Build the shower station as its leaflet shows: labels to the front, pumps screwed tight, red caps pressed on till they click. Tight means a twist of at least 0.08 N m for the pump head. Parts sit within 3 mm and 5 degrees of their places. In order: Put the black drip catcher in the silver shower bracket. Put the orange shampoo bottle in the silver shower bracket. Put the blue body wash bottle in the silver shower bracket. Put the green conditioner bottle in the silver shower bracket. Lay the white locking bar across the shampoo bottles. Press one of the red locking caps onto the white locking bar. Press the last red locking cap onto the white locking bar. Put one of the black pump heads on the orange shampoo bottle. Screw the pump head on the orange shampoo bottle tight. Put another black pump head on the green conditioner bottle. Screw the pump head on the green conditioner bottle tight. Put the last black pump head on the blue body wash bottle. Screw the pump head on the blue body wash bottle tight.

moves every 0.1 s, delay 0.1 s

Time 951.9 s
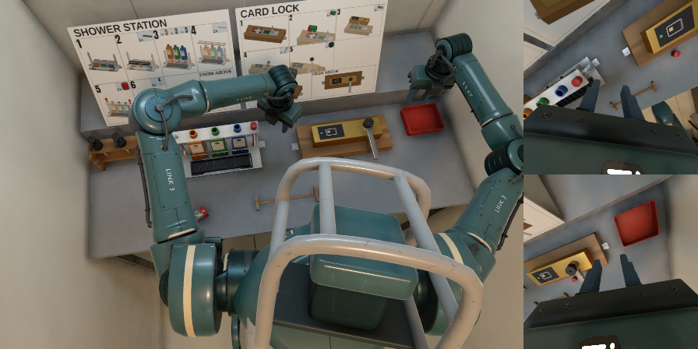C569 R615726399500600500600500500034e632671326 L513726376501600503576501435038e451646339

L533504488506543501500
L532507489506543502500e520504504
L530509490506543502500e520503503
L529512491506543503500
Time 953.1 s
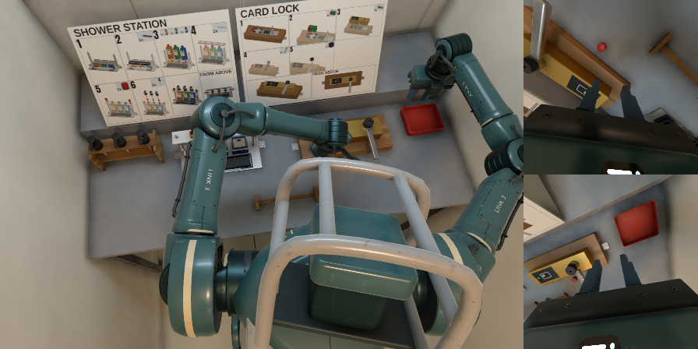C569 R615726399500600500600500500034e632671326 L549746364508597523412518457038e479658343

L521526493509539509500e520521497
Re500498500 L519522494508535508500e512530498
L516518495507529507500e507528498
L511514497506521506500e507521497
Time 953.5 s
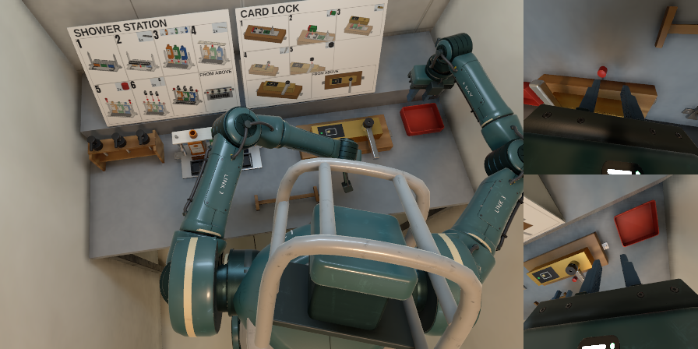C569 R615726399500600500600500500034e632671326 L559757361512595529401507515038e488667341

L507509497504514504500e504515498
L504504499e501508499
L501502500500502500500e499504500
Le499500500
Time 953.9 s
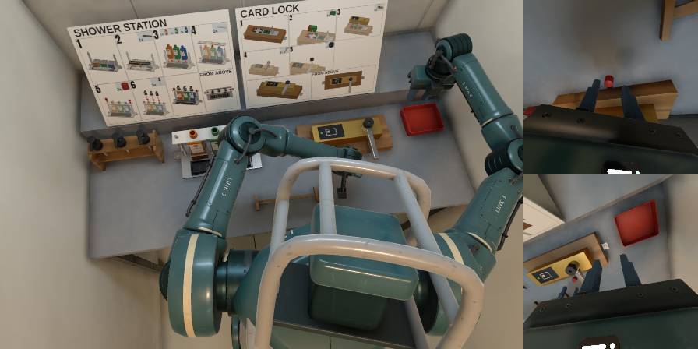C569 R615726399500600500600500500034e632671326 L562761360512594532407500537038e489674340

hold
hold
hold
hold
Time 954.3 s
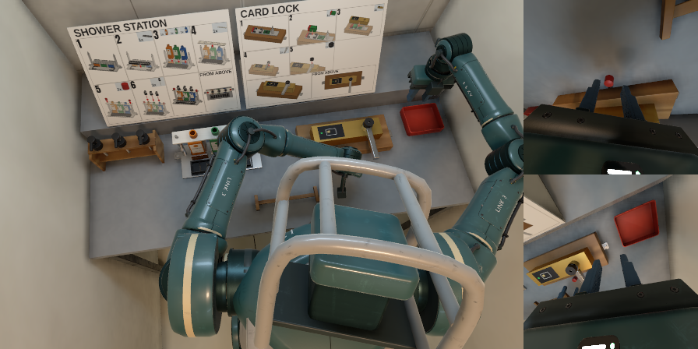C569 R615726399500600500600500500034e632671326 L562761360513594532407500537038e489674340

hold
L502506504
L505512508500499500500
L505516509e504520496
L504516508e501524496
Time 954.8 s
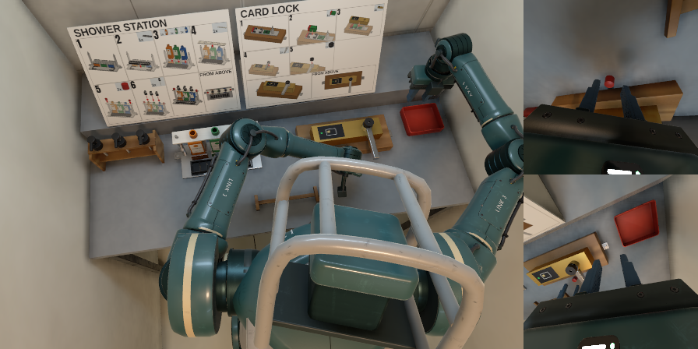C569 R615726399500600500600500500034e632671326 L563764362512594532407500537038e491676340

L502514505e501519496
L502509503e502509497
L501505502
hold
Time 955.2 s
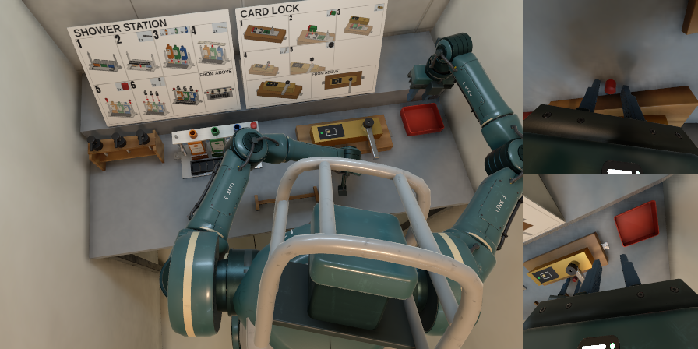C569 R615726399500600501600500500034e632671326 L564770364512594532407500537038e491683338

hold
L500500500500500500471
hold
hold
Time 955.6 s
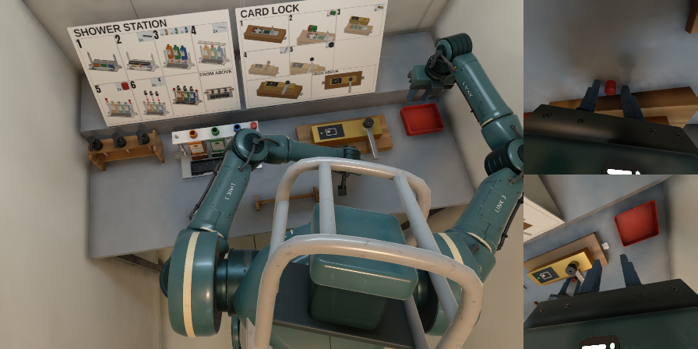C569 R615726399500600500600500500034e632671326 L564770365512594532407500537034e492684338

hold
hold
hold
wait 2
L497486495
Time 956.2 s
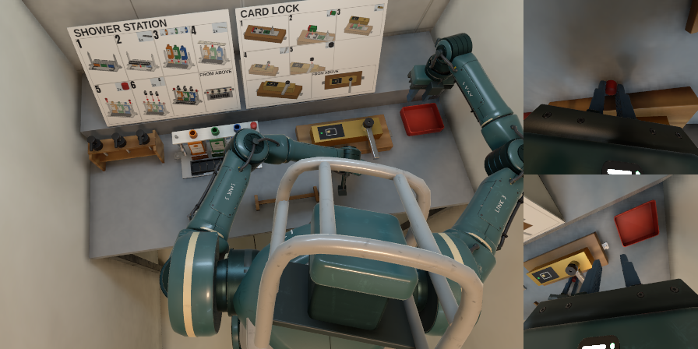C569 R615726399500600500600500500034e632671326 L564770365512594532407500537019e492684338

L492472492
L481462494500498500500
L470460497500496500500
L463460501500495500500
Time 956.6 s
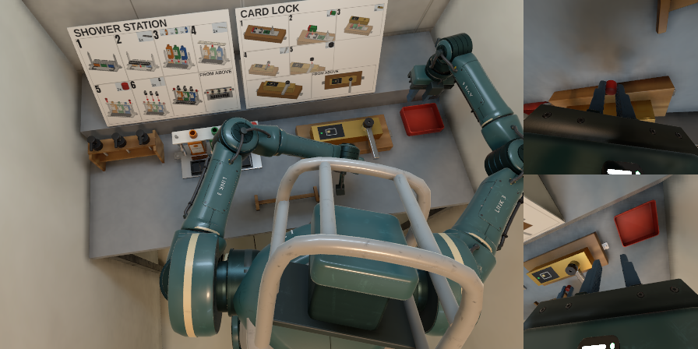C569 R615726399500600500600500500034e632671326 L559758362512594532406500535019e486676341

L460461503499494500500
L459462504499494501500
L458463504499494501500
L456465504499494501500
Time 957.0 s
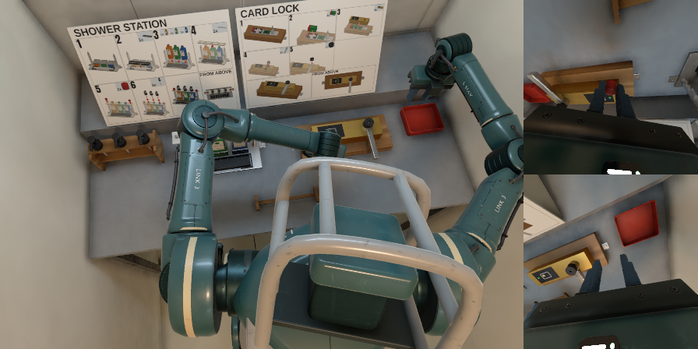C569 R615726399500600500600500500034e632671326 L542741363509594533404500527019e469663344

L455467505500494500500
L451473505500493500500
L448480505499493501500
L446488506499494501500
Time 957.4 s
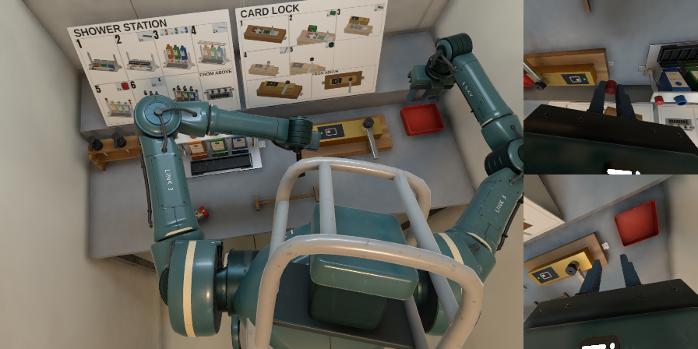C569 R615726399500600500600500500034e632671326 L521728365507594533402501518019e449654340

L445494506500494500500
L445497506500494500500
L444499506500494501500e459498474
L445500506500494501500e460498471
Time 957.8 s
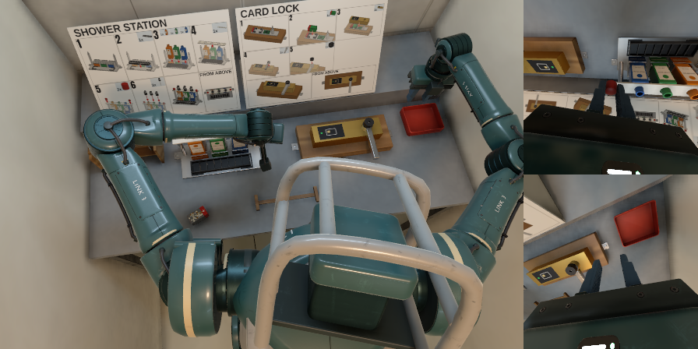C569 R615726399500600500600500500034e632671326 L498725367504594533400501509019e429652331

L445500505500494500500e463502469
L444500505500494500500
L444500505500494501500
L445501506500494501500
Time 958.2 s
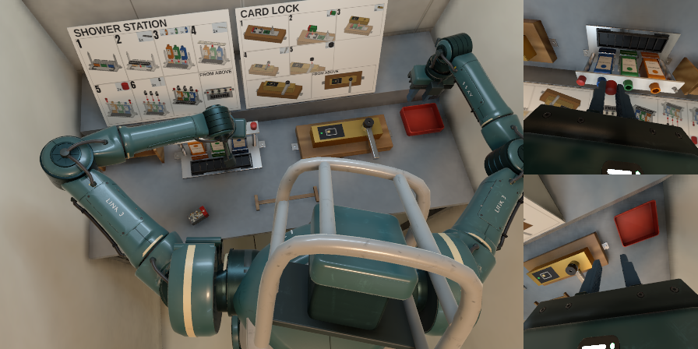C569 R615726399500600500600500500034e632671326 L473725369501594533400501500019e412652318

L445500506501494500500
L445500506501494500500
L446500506501494500500
L453501505500495501500e488503476
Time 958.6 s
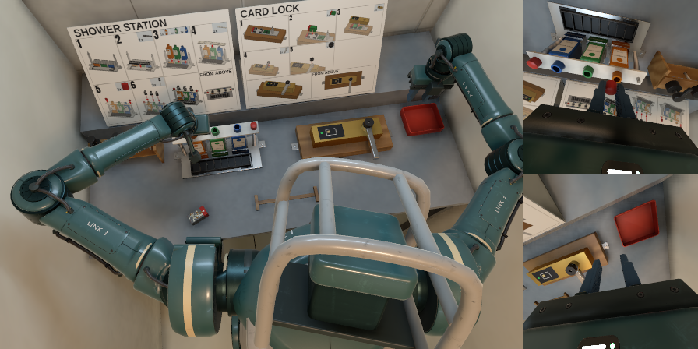C569 R615726399500600500600500500034e632671326 L449726372498594534400501492019e400657303

L461503504500496501500
L476507503500496500500
L490511501500497500500
L498508500
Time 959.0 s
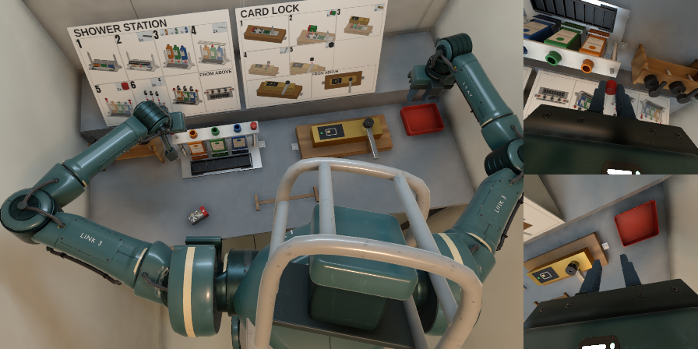C569 R615726399500600500600500500034e632671326 L435728373496594534401501486019e396659294

L500503500
hold
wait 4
L502503501
L504507502
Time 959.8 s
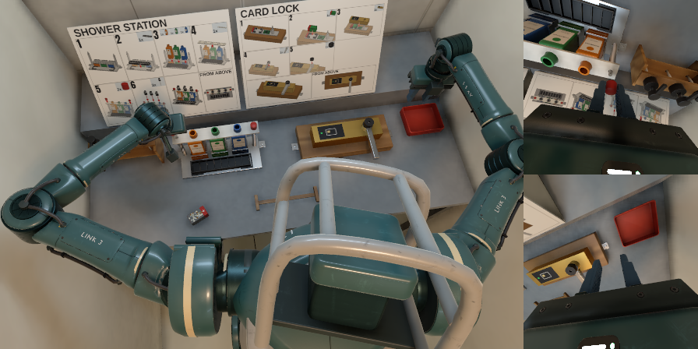C569 R615726399500600500600500500034e632671326 L435729373495594534401500485019e396659295

L503509502
L501508501
L500507500
L499507500
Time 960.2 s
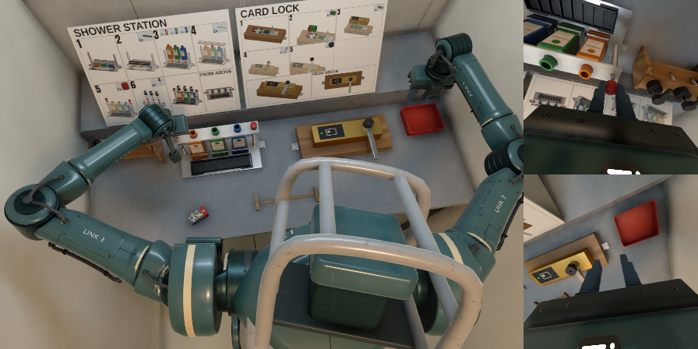C569 R615726399500600500600500500034e632671326 L436732374495594534401500485019e397660297

L500506500
L500506500
L500506500
L500506500
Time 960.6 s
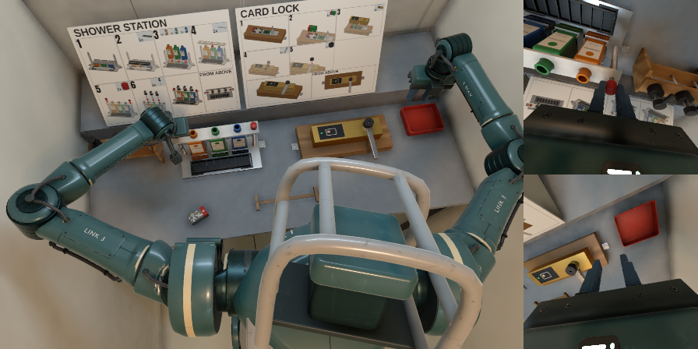C569 R615726399500600500600500500034e632671326 L436735374495594534401500485019e397660297

hold
L500501500
hold
hold
L500504500
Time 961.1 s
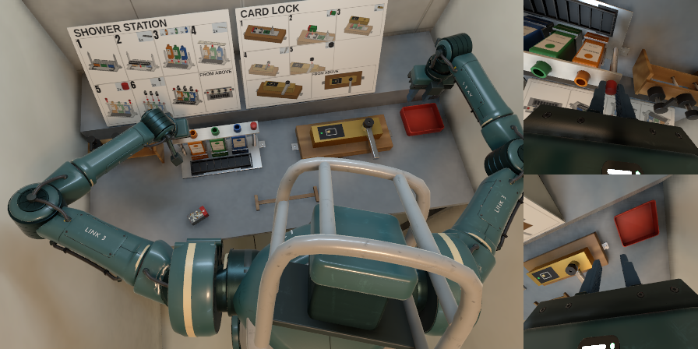C569 R615726399500600500600500500034e632671326 L436737374495594534401500485019e397661297

L500507500
L500508500
L500509500
L500509500
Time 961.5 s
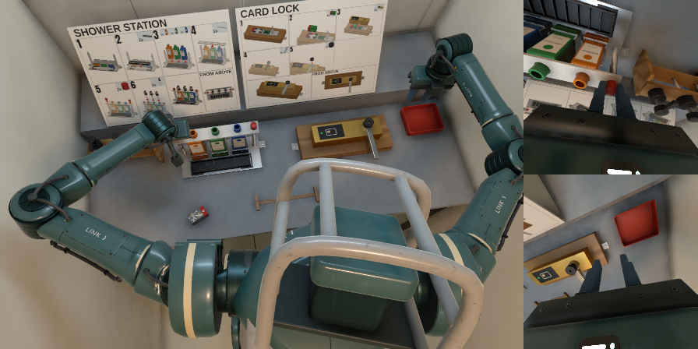C569 R615726399500600501600500500034e632671326 L436738374495594535401500485019e397661298

hold
L500505500
L500502500
L500499500
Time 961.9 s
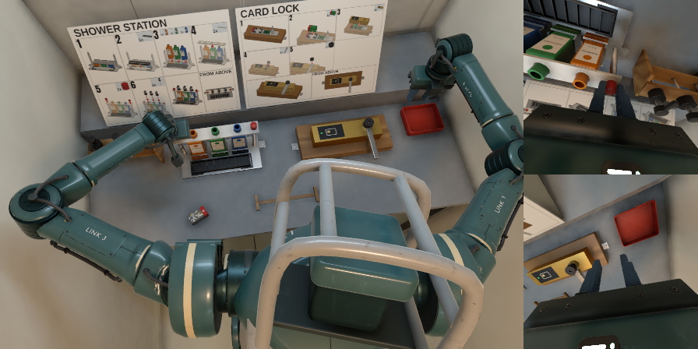C569 R615726399500600501600500500034e632671326 L436738374495594535401500485019e397661298

L501497500
L501496500
hold
hold
L500498500500500500515
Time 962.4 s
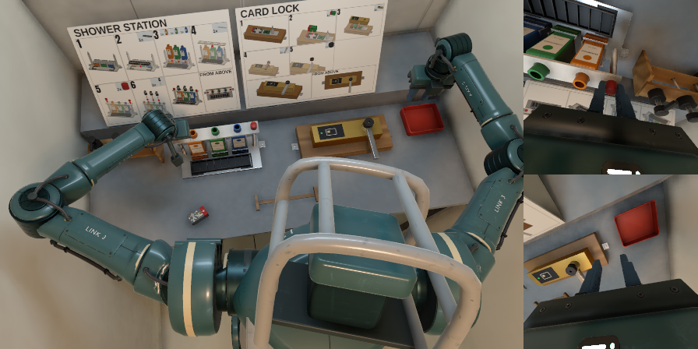C569 R615726399500600500600500500034e632672326 L436738374495594534401500485019e397661298

L500500500
L500502499500500500500
hold
hold
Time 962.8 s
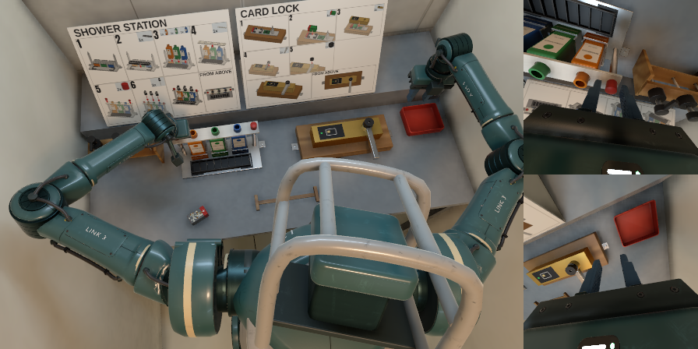C569 R615726399500600500600500500034e632671326 L436738374495594534401500485034e397661298

hold
hold
hold
L500486495500498499500
L499474490499493497516
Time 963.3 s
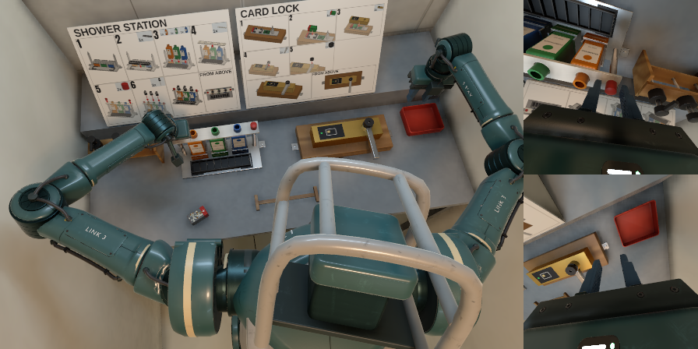C569 R615726399500600500600500500034e632671326 L436738373495594534401500485034e397661298

L494475492498479492500
L490484496497465488500e498495494
L488491500497458486500e499496497
L488495501497457486500e501498501
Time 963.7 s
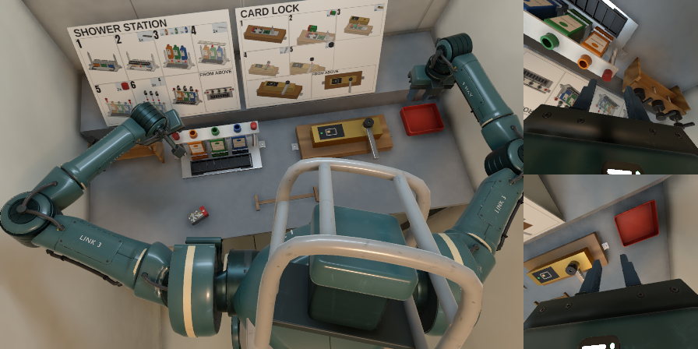C569 R615726399500600500600500500034e632671326 L433728371495595530415512449050e396660293

L487497502496456487500
L487498502496456488500
L487499502497456488500
L487499501497455489500
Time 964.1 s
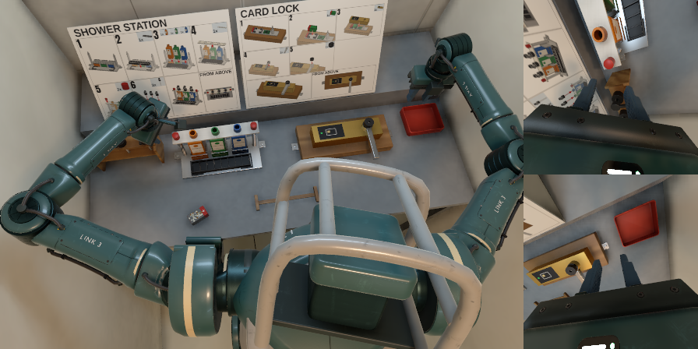C569 R615726399500600500600500500034e632672326 L428727371496597522467520408050e396659294

L486499501496455490500
L487500502496455491500e502498505
L487501502496455492500e502495504
L487501501496455493500
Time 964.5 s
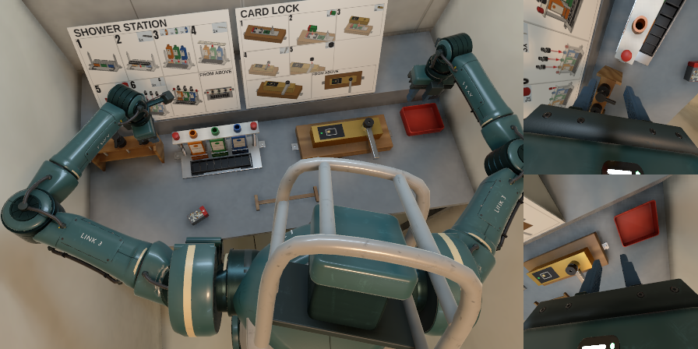C569 R615726399500600500600500500034e632671326 L422727372498599515536515408050e396660295

L486500501495455494500
L487500501495455494500
L487500502496455495500
L487500501496455496500
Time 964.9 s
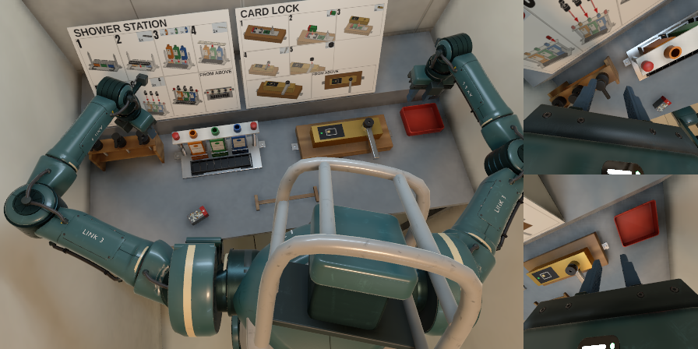C569 R615726399500600500600500500034e632672326 L416727372499600507587504451050e397659297

L488500501496460498500
L490500501496466498500e504495508
L493500502497475499500e503497506
L495500501498484500500e502499504
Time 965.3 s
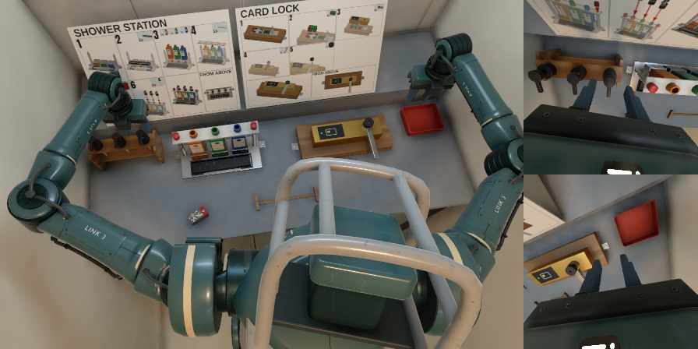C569 R615726399500600500600500500034e632672326 L411727373500600501600500505050e398658299

L498501500499493500500
L499500500500498500500
hold
hold
hold
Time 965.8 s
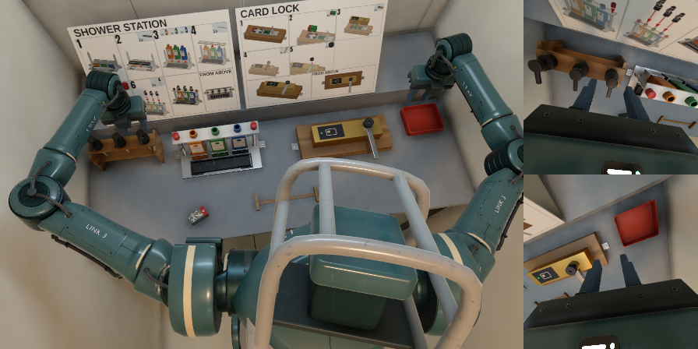C569 R615726399500600500600500500034e632672326 L410727373500600500599500515050e399658300

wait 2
L501508499
L502517498
L502523499
L501523500
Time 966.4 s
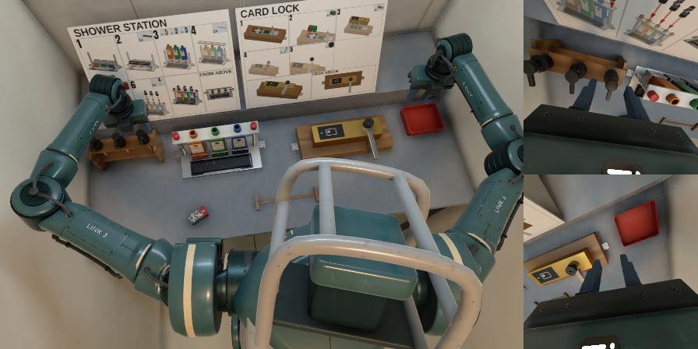C569 R615726399500600500600500500034e632672326 L411732372500600500599500515050e399659301

L500523500
L500521500
L500517500
L500512500
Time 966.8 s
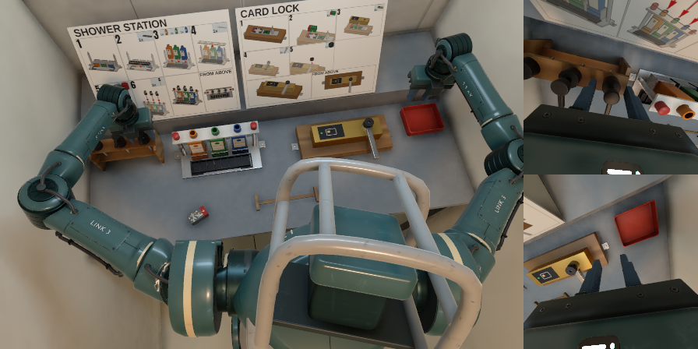C569 R615726399500600500600500500034e632672326 L411741372500600500599500515050e399662302

hold
L500501500
L500500500500499500465
hold
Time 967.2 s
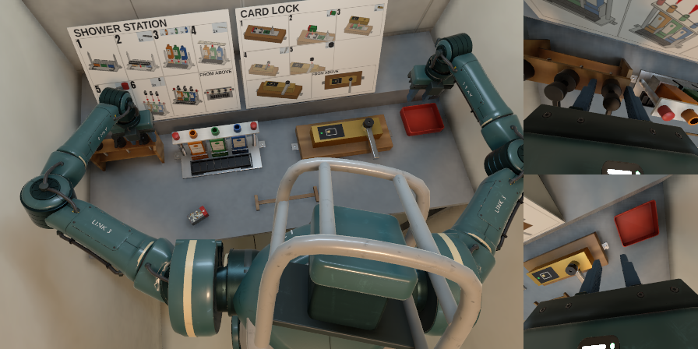C569 R615726399500600500600500500034e632672326 L411744372500600500599500515049e400663303

hold
hold
hold
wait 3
L500482500
